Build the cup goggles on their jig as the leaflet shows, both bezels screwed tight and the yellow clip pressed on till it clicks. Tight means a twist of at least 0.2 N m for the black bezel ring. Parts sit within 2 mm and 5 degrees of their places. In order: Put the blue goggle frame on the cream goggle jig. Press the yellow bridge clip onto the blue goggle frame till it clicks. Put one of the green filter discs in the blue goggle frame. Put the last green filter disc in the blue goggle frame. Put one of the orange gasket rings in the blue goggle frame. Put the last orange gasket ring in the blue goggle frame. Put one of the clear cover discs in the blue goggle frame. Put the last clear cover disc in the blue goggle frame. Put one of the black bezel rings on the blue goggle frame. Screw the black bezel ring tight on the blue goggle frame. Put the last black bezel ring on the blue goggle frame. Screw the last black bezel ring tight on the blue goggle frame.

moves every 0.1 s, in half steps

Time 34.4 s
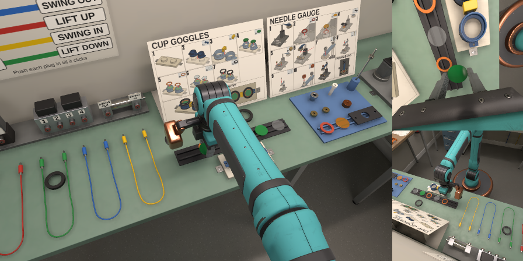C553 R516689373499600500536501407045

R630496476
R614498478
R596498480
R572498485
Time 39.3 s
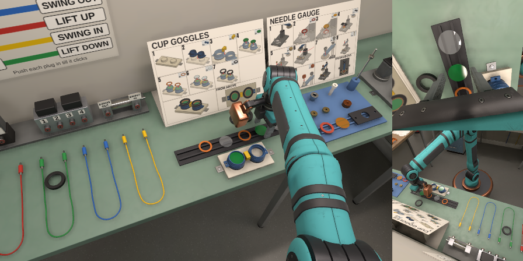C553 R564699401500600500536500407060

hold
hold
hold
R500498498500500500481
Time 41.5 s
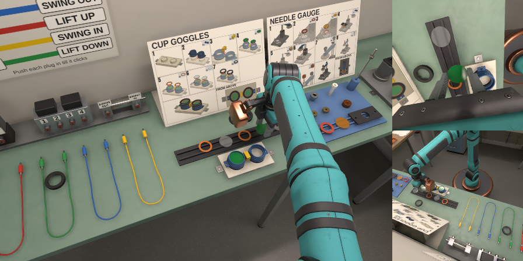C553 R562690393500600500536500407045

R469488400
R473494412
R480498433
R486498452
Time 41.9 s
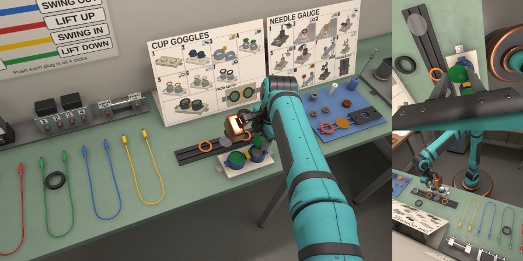C553 R557689379500600500536500407045

R489498470
R495498485
hold
hold
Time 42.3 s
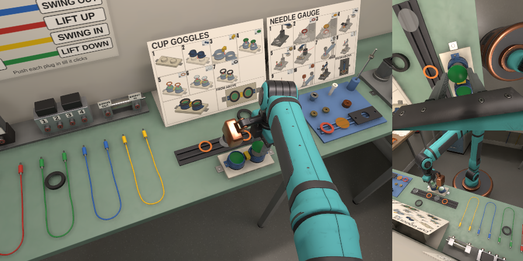C553 R556689375500600500536500407045

hold
R499506496
R499512496
R499518496
R500518498
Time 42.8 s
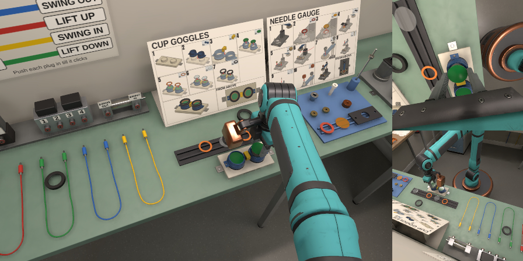C553 R556691375500600500536500407045

R500516498
R500512498
R500508498
hold
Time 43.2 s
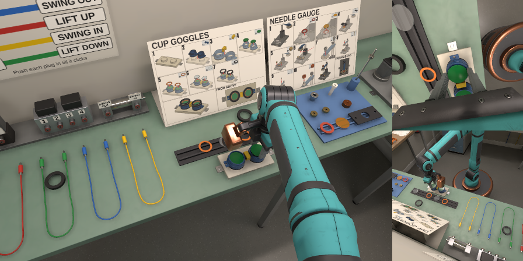C553 R556693375500600500536500407045

hold
hold
hold
R500498498500500500515
hold
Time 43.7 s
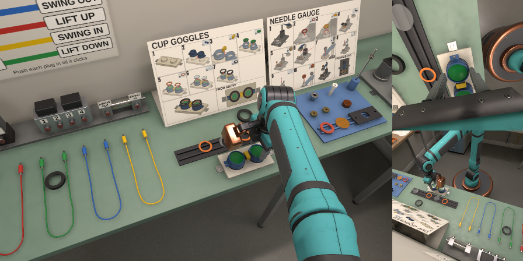C553 R556694375500600500536500407060

hold
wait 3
R498488500
R497480505
R490476522
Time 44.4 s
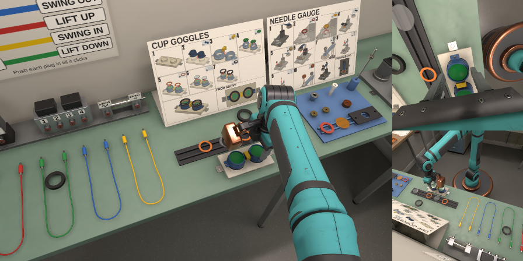C553 R556693375500600500536500407060

R482478543
R473488567
R468498580
R468510582
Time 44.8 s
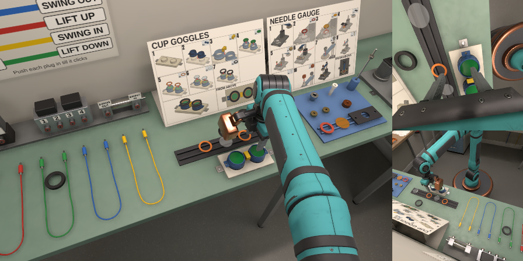C553 R553690384500600500536500407060

R471518574
R479522554
R485520536
R492514520
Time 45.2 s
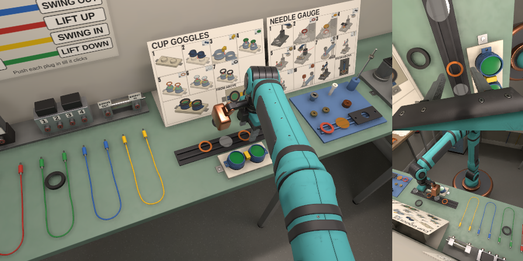C553 R549694394500600500536500407060

hold
hold
hold
hold
R499506496
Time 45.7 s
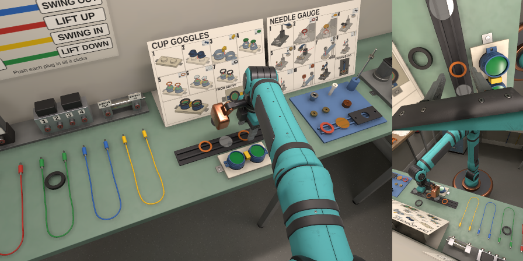C553 R549695395500600500536500407060

R499514496
R499524496
R500526498
R500526498
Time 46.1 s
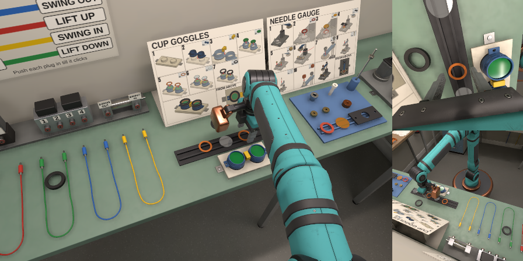C553 R549698395500600500536500407060

R500520498
hold
hold
hold
